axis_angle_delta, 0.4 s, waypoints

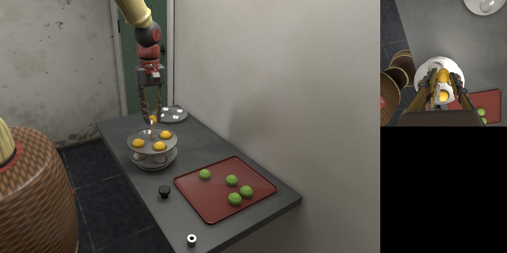R 525 58 919, 1 -1 -100, 95 -30 1, 30. Base. Camera 87 -620 1323, 59 64 -49, 75 -66 4

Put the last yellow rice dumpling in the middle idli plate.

position: -2.0 1.3 -4.1; rotation: 0.10 0.10 0.99 7.7; gripper: 2.8
base: 0.0 0.0 0.0
